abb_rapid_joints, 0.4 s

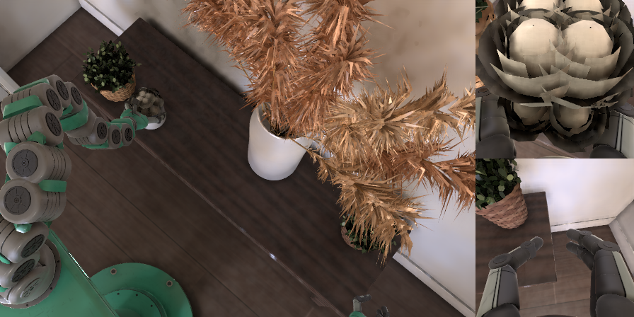R joints 12 24 25 23 114 11 -87, 713 -491 142, 77 3 -64, 4 -100 0, 36, tips 0 -27 145, 12 26 147, -12 26 147. L joints 12 25 27 29 -21 -18 66, 604 507 71, 64 33 -69, 45 -89 -1, 101, tips 0 62 145, 12 -56 146, -12 -56 146. Camera 390 -175 1591, 21 21 -96, 75 -66 2
T_ROB_R: MoveAbsJ [12.0,24.0,24.9,23.3,114.1,11.3,-87.1], vmax, fine, tool0;
T_ROB_R: g_MoveTo 35.7;
T_ROB_R: Set_thumb [0.0,-27.2,145.0];
T_ROB_R: Set_index [11.5,25.6,146.6];
T_ROB_R: Set_middle [-11.5,25.7,146.6];
T_ROB_L: MoveAbsJ [11.7,25.2,27.5,28.7,-21.5,-18.3,65.6], vmax, fine, tool0;
T_ROB_L: g_MoveTo 101.2;
T_ROB_L: Set_thumb [0.0,62.4,145.1];
T_ROB_L: Set_index [11.5,-55.6,146.2];
T_ROB_L: Set_middle [-11.5,-56.0,146.4];

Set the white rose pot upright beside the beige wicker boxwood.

T_ROB_R: Set_index [11.5,25.5,146.2];
T_ROB_R: Set_middle [-11.5,26.0,146.2];
T_ROB_L: MoveAbsJ [11.6,25.2,27.5,28.5,-22.0,-17.9,66.6], vmax, fine, tool0;
T_ROB_L: g_MoveTo 106.1;
T_ROB_L: Set_thumb [0.0,65.6,145.1];
T_ROB_L: Set_index [11.5,-58.3,146.5];
T_ROB_L: Set_middle [-11.5,-59.6,146.7];
